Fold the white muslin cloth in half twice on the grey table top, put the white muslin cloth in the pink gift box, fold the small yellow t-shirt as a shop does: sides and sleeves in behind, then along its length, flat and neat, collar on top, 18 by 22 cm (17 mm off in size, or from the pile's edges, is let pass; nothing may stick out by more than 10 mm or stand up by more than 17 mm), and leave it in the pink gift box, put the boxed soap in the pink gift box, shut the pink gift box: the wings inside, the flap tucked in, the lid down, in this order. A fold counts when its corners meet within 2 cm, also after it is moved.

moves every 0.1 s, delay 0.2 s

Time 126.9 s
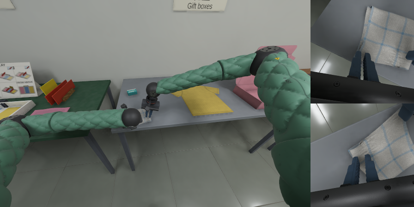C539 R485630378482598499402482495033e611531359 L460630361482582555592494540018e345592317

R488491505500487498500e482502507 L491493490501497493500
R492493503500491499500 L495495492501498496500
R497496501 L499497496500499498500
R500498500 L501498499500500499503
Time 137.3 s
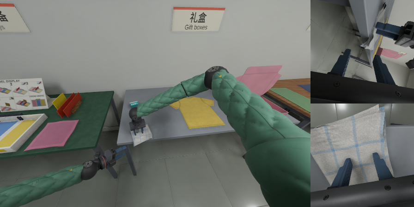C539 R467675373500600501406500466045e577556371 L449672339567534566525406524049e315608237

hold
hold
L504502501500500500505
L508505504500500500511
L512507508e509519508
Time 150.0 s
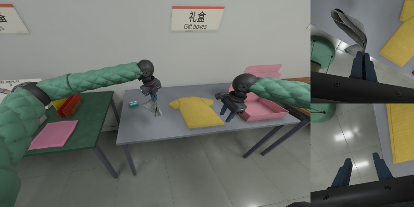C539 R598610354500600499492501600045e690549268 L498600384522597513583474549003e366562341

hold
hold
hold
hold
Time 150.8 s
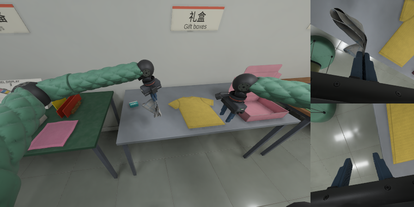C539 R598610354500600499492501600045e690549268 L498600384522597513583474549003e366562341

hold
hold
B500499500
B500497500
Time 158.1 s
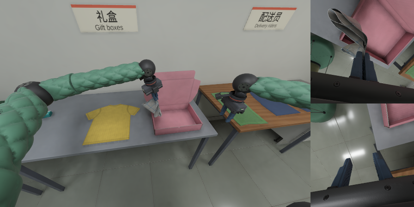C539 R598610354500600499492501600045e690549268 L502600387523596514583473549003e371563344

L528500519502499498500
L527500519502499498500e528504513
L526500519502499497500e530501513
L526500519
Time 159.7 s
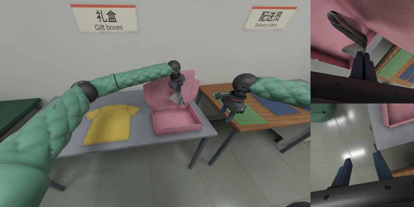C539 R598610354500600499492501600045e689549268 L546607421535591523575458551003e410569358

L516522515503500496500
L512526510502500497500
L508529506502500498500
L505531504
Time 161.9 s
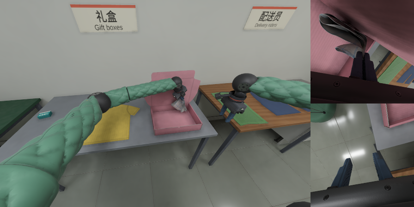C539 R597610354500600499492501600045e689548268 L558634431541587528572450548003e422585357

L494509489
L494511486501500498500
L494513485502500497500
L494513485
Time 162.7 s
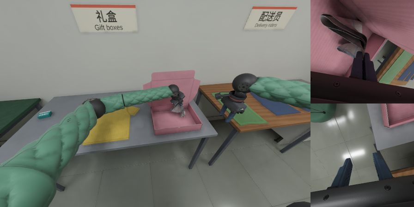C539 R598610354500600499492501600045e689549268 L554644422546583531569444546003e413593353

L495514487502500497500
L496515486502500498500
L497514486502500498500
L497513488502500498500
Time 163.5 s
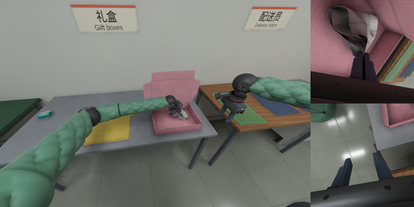C539 R598610354500600499492501600045e689549268 L552655413551579534566439544003e406604348

hold
hold
L499499496
L498501493501500499500
L496504489e498506497
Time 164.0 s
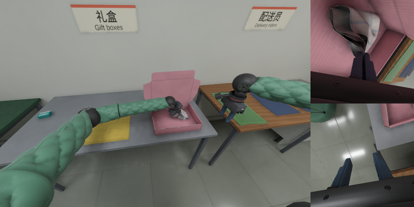C539 R598610354500600499492501600045e689549268 L552656413551579534565438544003e405605348

L495505487501500498500e497506497
L495505487501500498500
L496506487501500498500
L496506487501500499500
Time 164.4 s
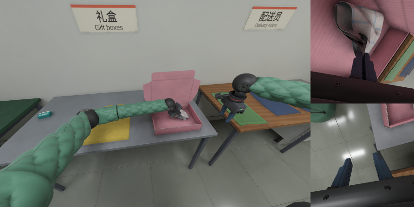C539 R598610354500600499492501600045e689549268 L551657409552578535564437543003e403606347

L495506487501500499500
L495506488
L495507488501500499500
L496505491
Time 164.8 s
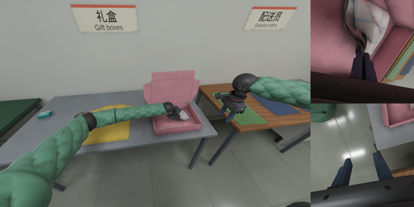C539 R598610354500600499492501600045e689549268 L549661404554576536563435542003e399611344

L497503493
hold
hold
hold
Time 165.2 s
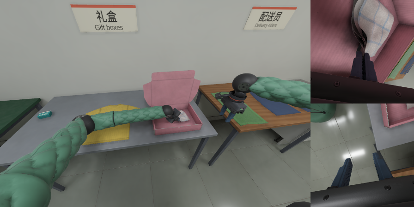C539 R598610354500600499492501600045e689549268 L548663401554576537563435542003e398613342

L499498499
L498499499501500499500
L498502499501500498500
L497506498502500497500e499507496
L497508498503500496500e498510494
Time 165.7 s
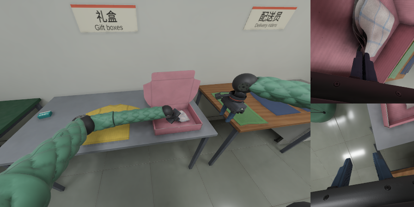C539 R598610354500600499492501600045e689549268 L548664401554575537563434542003e397613342

L496509497503500495500e497513492
L496510497503500495500
L497508498503500495500
L498506498503500496500
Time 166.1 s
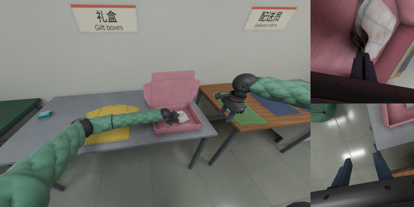C539 R598610354500600499492501600045e689549268 L547667400558571539559430540003e395617339

hold
hold
L499499499
hold
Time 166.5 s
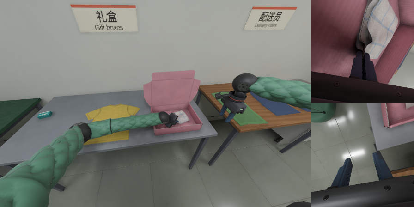C539 R598610354500600499492501600045e690549268 L546670400562567542555425537003e393622335

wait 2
L501497500500500500510
L503496502500500500515
L504495502
L502495501500500500504
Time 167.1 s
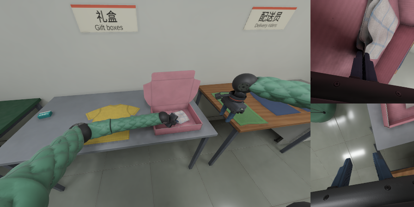C539 R598610354500600499492501600045e690549268 L546670400562567542555425537013e394622336

L497496498
L492497495
L488498494
L486498493e491496498
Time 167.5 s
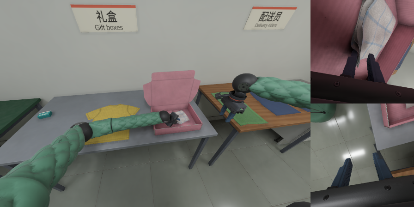C539 R598610354500600499492501600045e689549268 L546669401562567542556426537022e393622336

L485498492
L486498492
L486498493499500501500
L487496495498500503500
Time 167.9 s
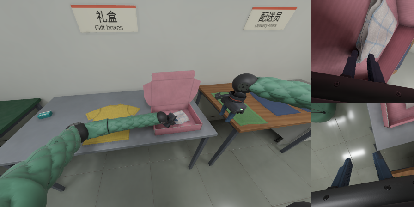C539 R598610354500600499492501600045e690549268 L541669398562567542555426537022e387621333

L488492497495500508500
L491490497492500511500e508469521
L493485498492500512500e512467523
L494486498493500511500
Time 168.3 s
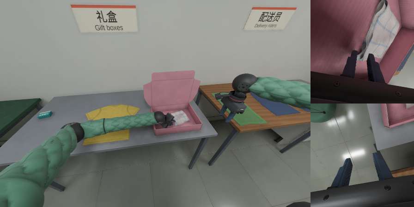C539 R598610354500600499492501600045e690549268 L537668397558571539559430540022e385618335

L494484499493501510500
L494484499494500509500
L494483500495500508500
L496485500495500508500
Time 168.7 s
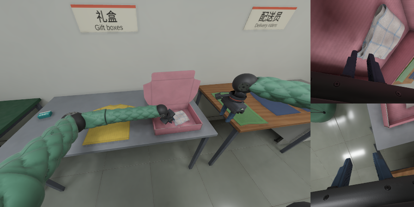C539 R598610354500600499492501600045e689549268 L534662396545584530570446547022e389603343

L497488500496500506500
L498491499497500504500
hold
L498497499
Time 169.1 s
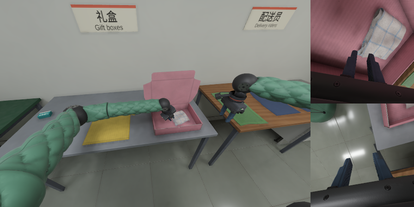C539 R598610354500600499492501600045e689549268 L532657397536590524575456550022e392598346

hold
hold
L505498503499501503504e516494508
L511499508497501506510e528490513
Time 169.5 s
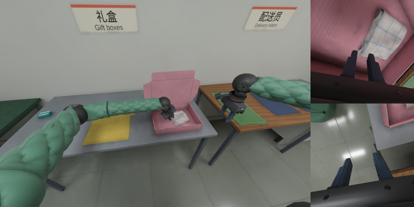C539 R598610354500600499492501600045e689549268 L532656397535591524575458550022e392597347

L517499513495502508500e539488516
L519500514494502510509
L519499515494502511500
L518500514494503511507
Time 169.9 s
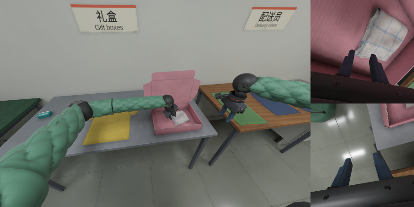C539 R598610354500600499492501600045e690549268 L536656400529594519579465551032e400593351

L518502514494503511500
L519505514494503510506
L518511514494503509500
L516515513495503509503
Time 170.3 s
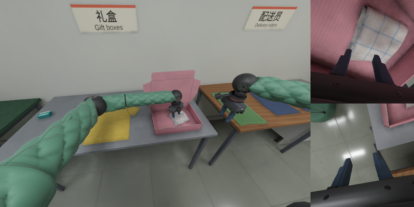C539 R598610354500600499492501600045e689548268 L544657406514599509585483550046e418589356

L511514509497502507500
L507509505498501504500
L502504502499501502500
hold
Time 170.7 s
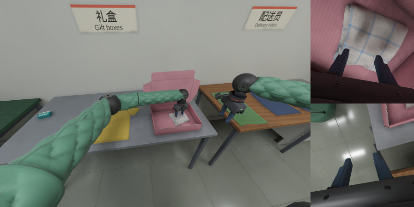C539 R597610354500600499492501600045e689548268 L551664412501600501588499547055e437589357

L499498499
hold
hold
hold
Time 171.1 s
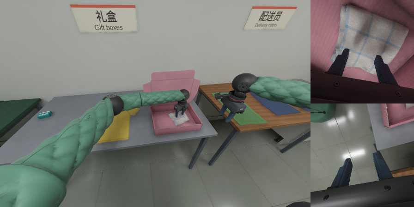C539 R597610354500600499492501600045e689548268 L552665413500600500589500547055e439589357

L500499499
L500499499
hold
hold
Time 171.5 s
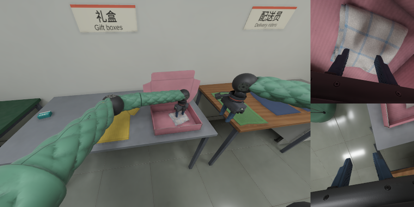C539 R597610354500600499492501600045e689548268 L552665413500600500589500547055e439589357

L499506499e511503499
L499514499
L499518499
L499516499
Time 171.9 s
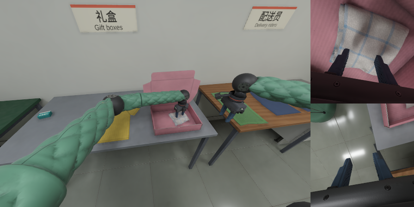C539 R597610354500600499492501600045e689548268 L552668413500600500589500546055e440590357

L499509499
hold
hold
hold
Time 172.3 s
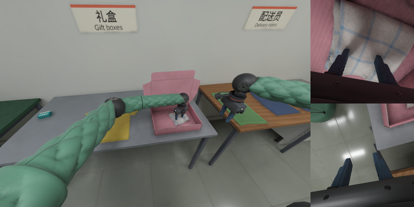C539 R597610354500600499492501600045e689548268 L552673413500600500589500547055e440593356

hold
hold
L499499499
hold
L499500499
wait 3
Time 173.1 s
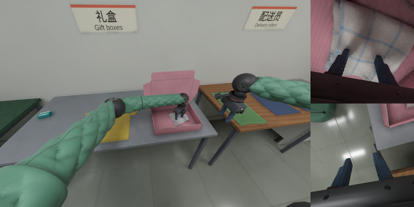C539 R597610354500600499492501600045e689548268 L552673413500600500589500546055e440593356

hold
L501499500500501500500
L504499502500504500500
L507500503500506500500
L507500503500506500500
L506499502500505500500
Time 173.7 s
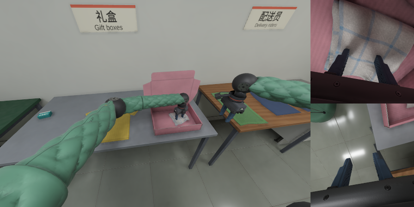C539 R597610354500600499492501600045e689548268 L553673414500600500590500543055e443593356

hold
hold
hold
hold
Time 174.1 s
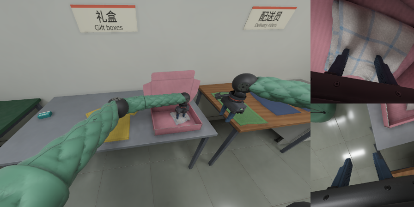C539 R597610354500600499492501600045e689548268 L555673415500600500592500538055e445593356

hold
L500500499500501500500
L501499500500502500500
L503499501500504500500
L504499502501505500500
L504499501501505500500
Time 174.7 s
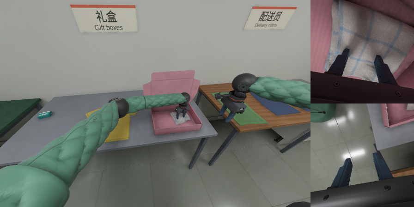C539 R597610354500600499492501600045e689548268 L556673415500600500593500536055e446593356

L504499501500505500500
L503499501500505500500
L502500500
hold
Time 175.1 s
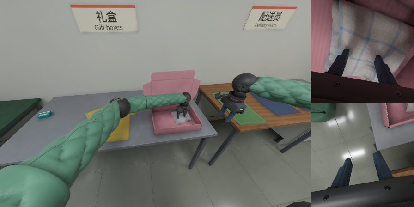C539 R597610354500600499492501600045e689548268 L558673416500600500596500529055e448593356

hold
hold
L499498499
L499492499
L499485498500500500497
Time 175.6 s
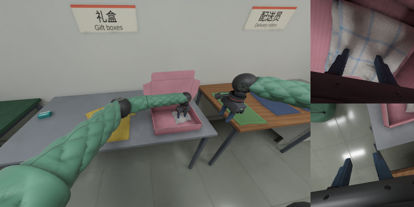C539 R597610354500600499492501600045e689548268 L558673417500600500596500528055e449593356

L497482496500498500500
L495483493500496500500
L492486490500496500500
L491489489500496500500
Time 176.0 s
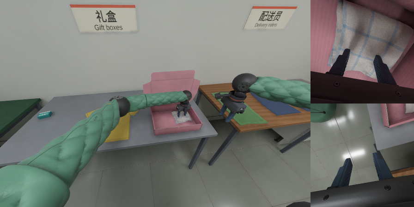C539 R597610354500600499492501600045e689548268 L557668416500600500595500530052e447591356

L492493492
L497497496500499500497
L499499498500500500497
hold
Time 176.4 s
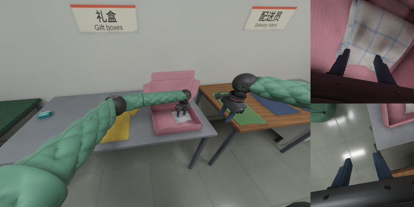C539 R597610354500600499492501600045e689548268 L555665413500600500594500534052e442590357

hold
hold
hold
hold
L499498499
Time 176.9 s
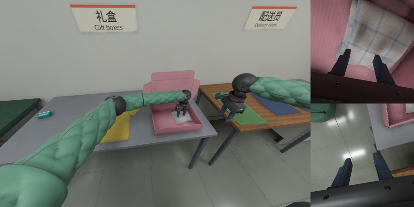C539 R597610354500600499492501600045e689548268 L555665412500600500594500534049e442590357

L499497499
hold
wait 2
L497499496501496500497e504501499
L495500493501492500493e501502499
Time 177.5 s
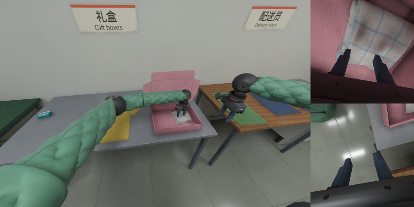C539 R597610354500600499492501600045e689548268 L555665412500600500594500534049e442590357

L492500490501488499500e497505499
L492501488501486499495e495508498
L491501487501484498500e492508498
L492501487500484498495
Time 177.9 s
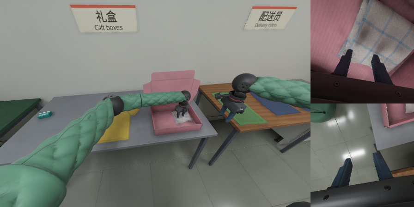C539 R597610354500600499492501600045e689548268 L552666409500600502588499548037e437590357

L491500487501484499500
L492501487501484499495
L491501487501484499500
L491501488501484499500
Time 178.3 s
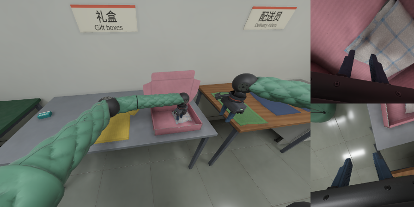C539 R597610354500600499492501600045e689548268 L549667404502600503574496567027e431593356

L493500490501488499500
L495500493500492499500
hold
L499498498500499500497
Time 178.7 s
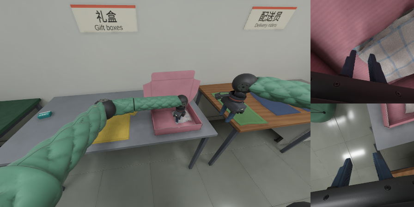C539 R597610354500600499492501600045e689548268 L547668401503600505562495579027e427595355

L499498499500500500497
L499498499
hold
hold
L500504499e508502500
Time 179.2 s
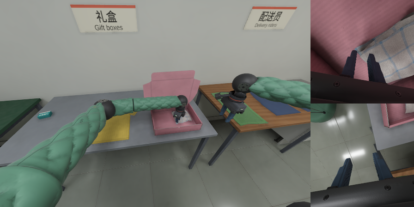C539 R597610354500600499492501600045e689548268 L546668400503600504560495580024e426596355

L500509499e508504499
L500512499
L499511498
L499507498
hold
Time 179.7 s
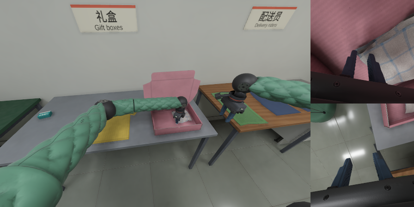C539 R597610354500600499492501600045e689548268 L547671400503600504560495580024e427596355

hold
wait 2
L499499499
L499500499
L499501499
